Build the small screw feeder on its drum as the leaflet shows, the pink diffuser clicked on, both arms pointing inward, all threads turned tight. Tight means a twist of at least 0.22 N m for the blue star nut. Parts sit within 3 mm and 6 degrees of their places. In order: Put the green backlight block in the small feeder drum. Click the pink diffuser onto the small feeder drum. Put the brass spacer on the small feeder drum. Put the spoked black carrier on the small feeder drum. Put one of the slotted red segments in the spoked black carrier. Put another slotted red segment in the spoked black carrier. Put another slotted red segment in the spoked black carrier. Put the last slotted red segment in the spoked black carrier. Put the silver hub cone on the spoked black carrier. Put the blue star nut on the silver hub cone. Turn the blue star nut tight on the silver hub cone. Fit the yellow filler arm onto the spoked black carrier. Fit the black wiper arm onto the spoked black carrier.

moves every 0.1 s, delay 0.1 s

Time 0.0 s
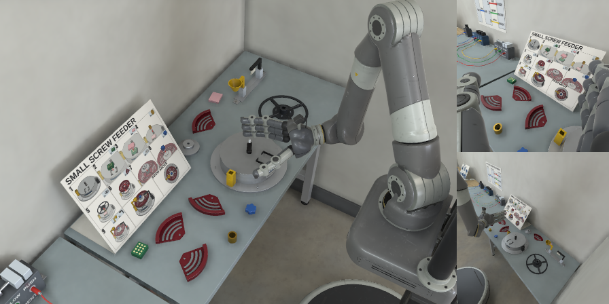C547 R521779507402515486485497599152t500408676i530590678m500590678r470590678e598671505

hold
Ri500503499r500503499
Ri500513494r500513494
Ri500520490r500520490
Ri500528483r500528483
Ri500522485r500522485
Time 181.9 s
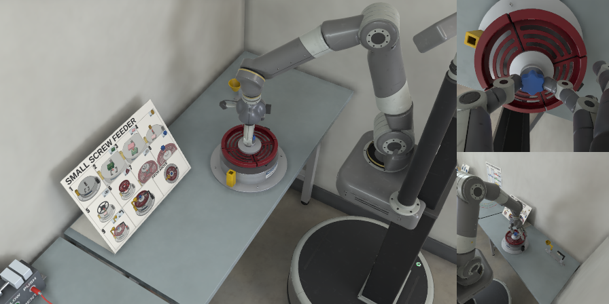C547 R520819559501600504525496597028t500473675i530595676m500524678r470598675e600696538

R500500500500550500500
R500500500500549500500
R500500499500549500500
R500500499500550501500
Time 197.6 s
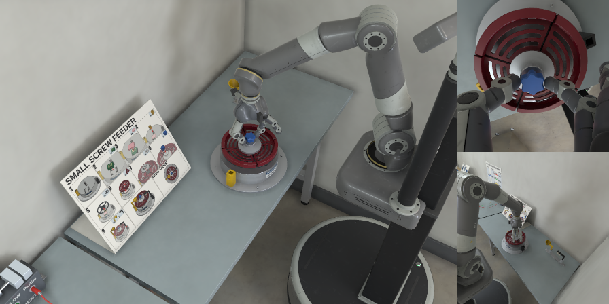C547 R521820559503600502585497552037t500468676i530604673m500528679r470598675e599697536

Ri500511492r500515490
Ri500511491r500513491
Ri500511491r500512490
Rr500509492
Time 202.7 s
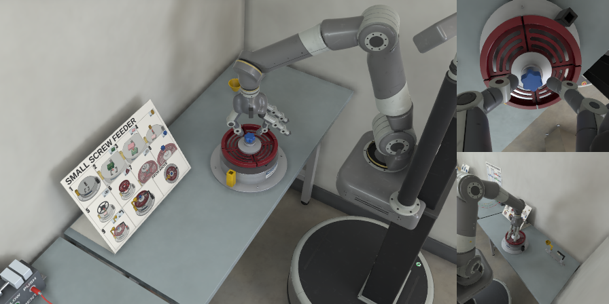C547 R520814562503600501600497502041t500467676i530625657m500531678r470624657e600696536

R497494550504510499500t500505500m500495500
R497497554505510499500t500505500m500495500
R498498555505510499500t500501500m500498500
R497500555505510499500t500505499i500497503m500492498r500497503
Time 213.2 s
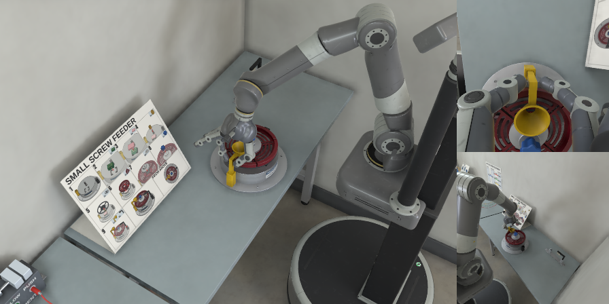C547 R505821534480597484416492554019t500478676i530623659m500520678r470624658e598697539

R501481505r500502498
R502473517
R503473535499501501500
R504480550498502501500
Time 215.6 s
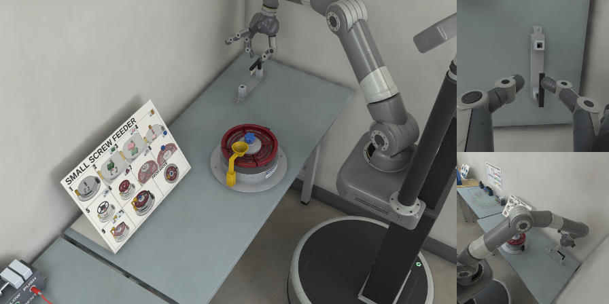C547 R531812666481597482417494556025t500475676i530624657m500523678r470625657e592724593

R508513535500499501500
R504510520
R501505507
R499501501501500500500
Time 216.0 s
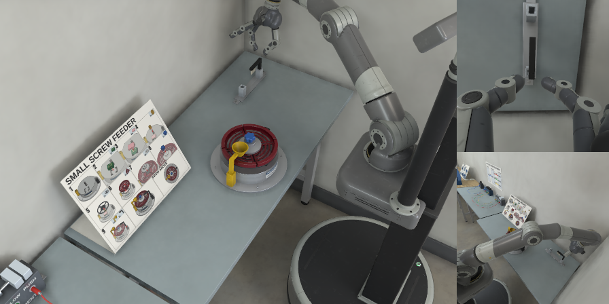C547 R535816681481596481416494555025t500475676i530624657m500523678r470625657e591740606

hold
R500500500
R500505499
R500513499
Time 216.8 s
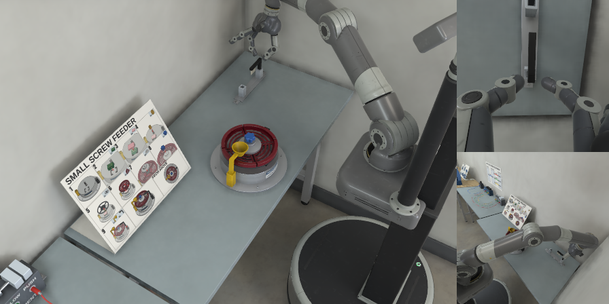C547 R535826682481596482416494555025t500475676i530624657m500523678r470625657e591742607

R500507500
R500503500
hold
hold
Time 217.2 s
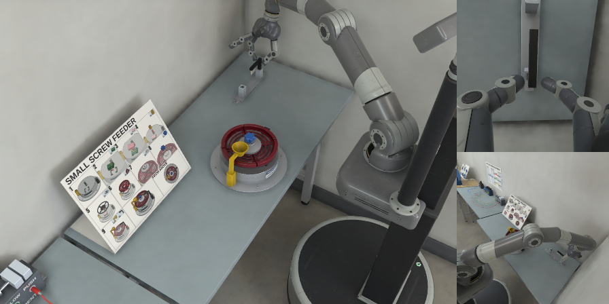C547 R535830682481596482416494555025t500475676i530624657m500523678r470625657e590743608

R500499499
R500498499t500504500m500496500
Rm500495500
R500499500500499500500t500504500
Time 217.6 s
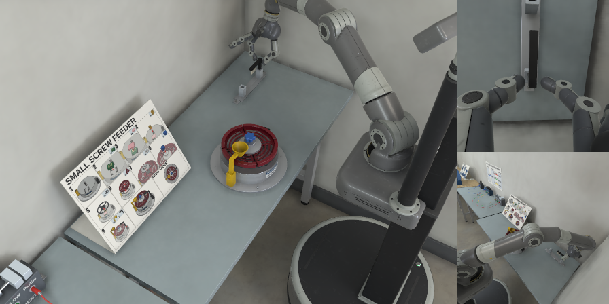C547 R535829682481596482416493555022t500477676i530624657m500521678r470625657e590742607

Rt500504500m500495500
Rt500504500m500495500
Rt500504500m500495500
Rt500504500m500495500
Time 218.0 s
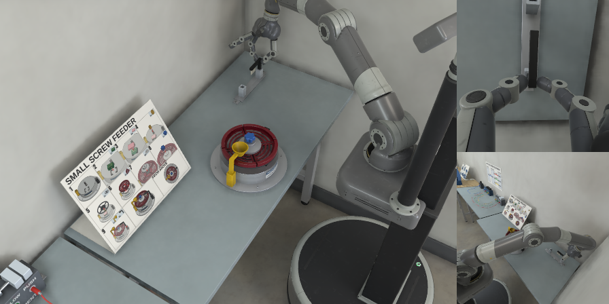C547 R535829682481596482416493554011t500481676i530624657m500516678r470625657e590742607

Rt500499500m500499500
Rt500508497i500497503m500487494r500496503
Rt500516493i500494505m500474487r500493506
R500498500t500523489i500493506m500467481r500493506
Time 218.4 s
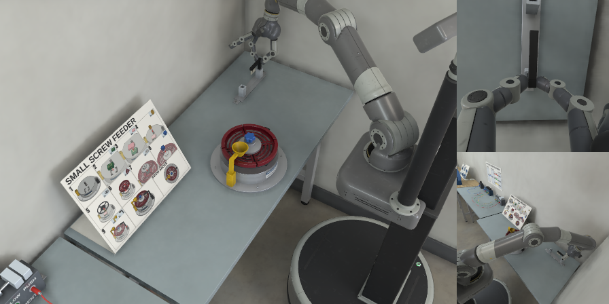C547 R535829682481596482416493554009t500482676i530624657m500514678r470624658e590742607

R500489499i500492506r500492506
R500480499i500492506m500467482r500492506
R500474499i500492506r500492506
R500473496i500492505r500492505
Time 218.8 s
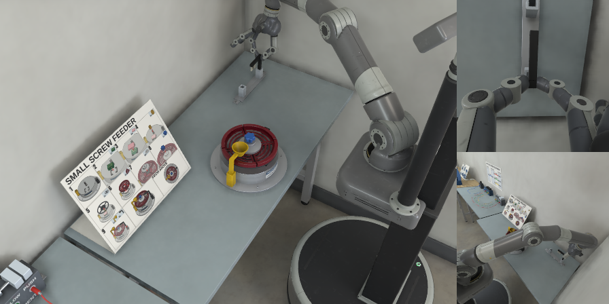C547 R535823682481596482416493554005t500484675i530614665m500512677r470613666e591741607

R500478482i500492505r500492505
R501483466i500492505r500492505
R501486452i500492505r500492505
R501489446i500492504r500493504
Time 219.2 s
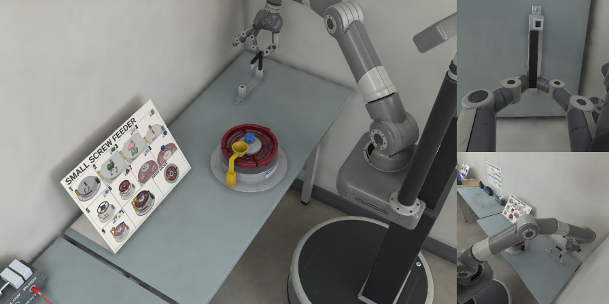C547 R535814671480596482416493554005t500484675i530604671m500512677r470604672e593730600

R501492442499500500500i500493503
R501494440
R501494439i500496502r500498501
R501494440
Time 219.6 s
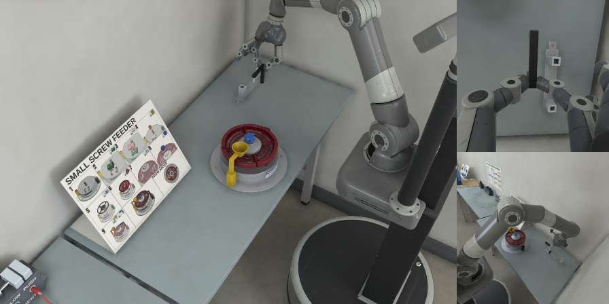C547 R536811645480596482416493554005t500484675i530597675m500512677r470599675e598711581

R501495440
R501496440
R501496440
R501497440
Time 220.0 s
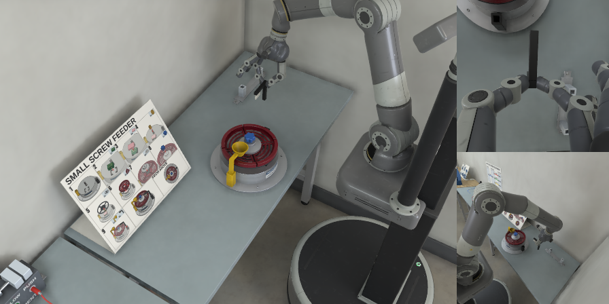C547 R537809618480596482416493554005t500484675i530594676m500512677r470597676e605700563

R501499440498500500500
R500501442
R500505454
R501509469
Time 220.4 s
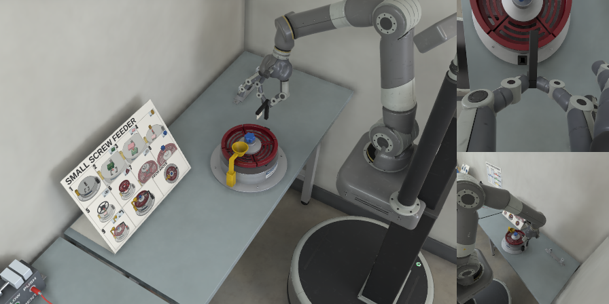C547 R537809594480596481416493555005t500484675i530594677m500512677r470597676e614694548

R501507485
hold
hold
hold
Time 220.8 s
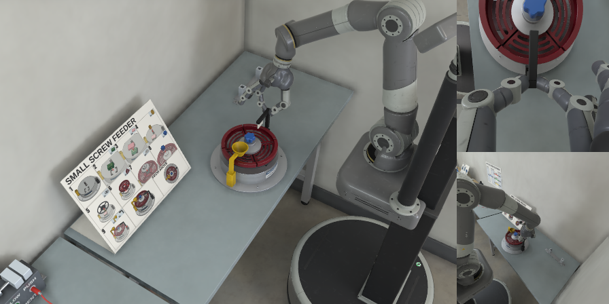C547 R537812585480596481416493554005t500484675i530594677m500512677r470597676e616693545

R499505501
R498510501
R498511500
R499508500
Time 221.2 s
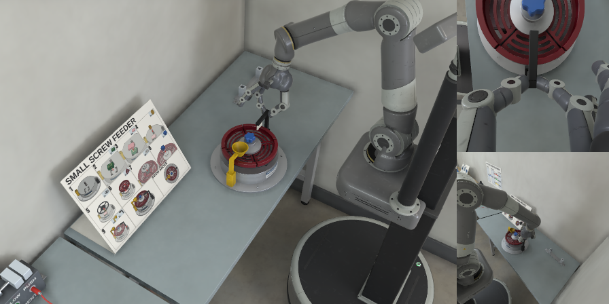C547 R537815586480596480416494554005t500484675i530594677m500512677r470597676e614693546

R501504500
hold
R500500500
hold
R500501500
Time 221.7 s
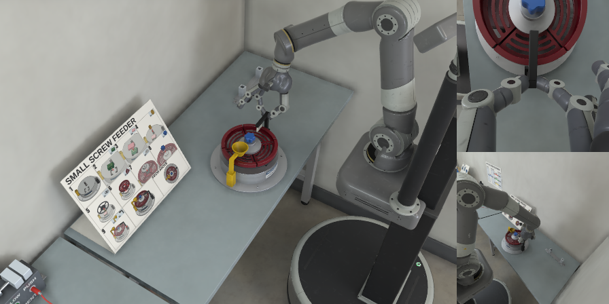C547 R537816586480596480416494554005t500484675i530594677m500512677r470597676e613694547

R500504500
R500508500
R500509500
R500508500
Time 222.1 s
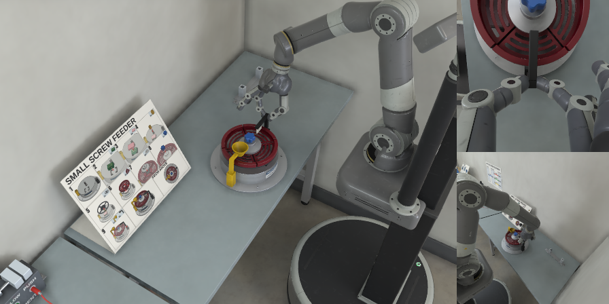C547 R537818586480596480416494554005t500484675i530594677m500512677r470597676e613694548

R501506500
R501504500
R500502500
hold
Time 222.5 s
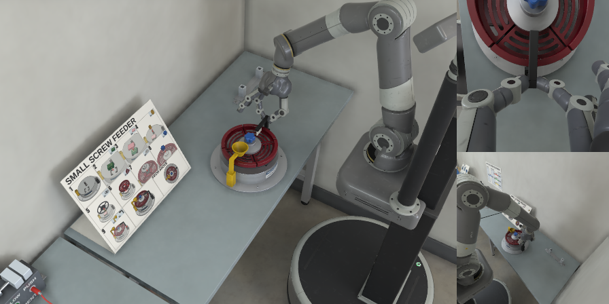C547 R537821586480596480416494554005t500484675i530594677m500512677r470597676e611695549

hold
Rt500511496m500483493
Rt500499500m500499500
Rt500498500m500501500
Rt500497500m500502500
Rt500497500m500503500
hold
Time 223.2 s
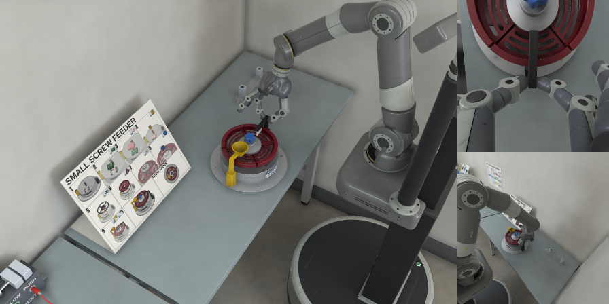C547 R537821586480596480416494554011t500481675i530594677m500515678r470597676e611695549

hold
Ri500515492m500503500r500513492
Rt500499500i500517491m500503500r500516490
Ri500520488m500503500r500516490
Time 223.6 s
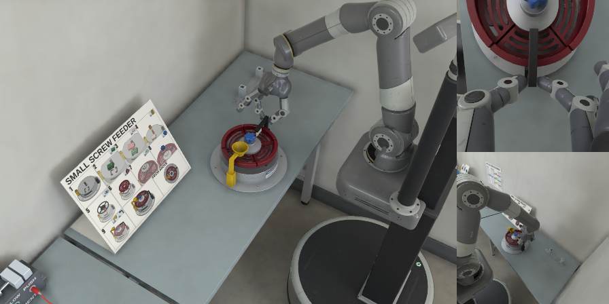C547 R537821586480596480416494554015t500479675i530601673m500518678r470603672e611695549

Ri500516489r500515489
Ri500513490r500512491
Rt500499500i500509493r500509493
Rr500505496
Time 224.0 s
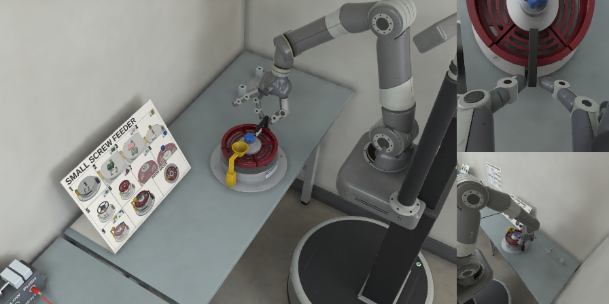C547 R537821586480596480416494554018t500478675i530621660m500520678r470622660e611695549

R500494500i500502498
R500483500
R501474500498505501500t500491500i500501499m500509500
R501469500495514503500t500482500i500504496m500518500
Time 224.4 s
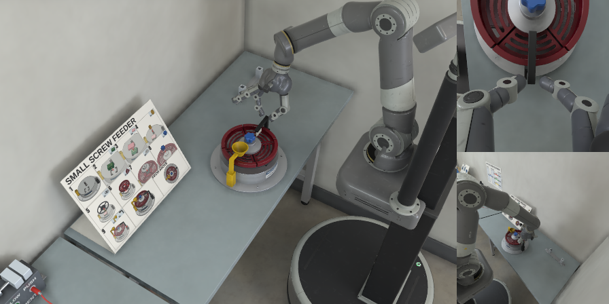C547 R537816586479596480417493555019t500478675i530621660m500520678r470625657e613694548

R501469500493522505500t500480500m500520500
R502473500492527507500i500503497
R503476500492529508500t500492500i500504497
R502478500493529509500
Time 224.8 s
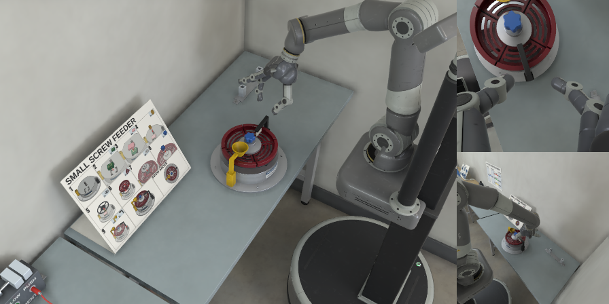C547 R537804586466592480438494578056t500460676i530622659m500539678r470625657e622692540

R501482499494525508500i500502498
R501486499496519507500
R501491500498511504500
R501496500500504502500
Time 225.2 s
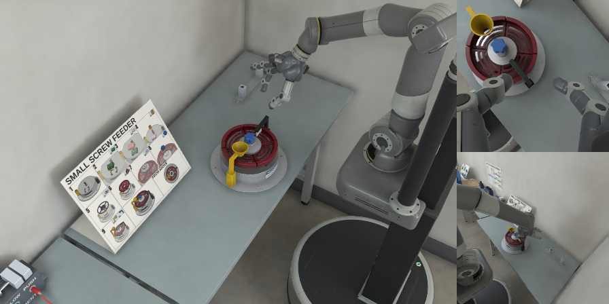C547 R537795586449585489475497597061t500457676i530625657m500541678r470625657e633691530

hold
R499501500500500500500
hold
hold
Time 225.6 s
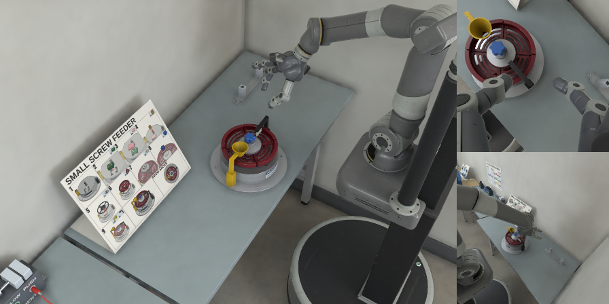C547 R537795586448585490477497597061t500457676i530625657m500541678r470625657e634691529

hold
hold
hold
hold
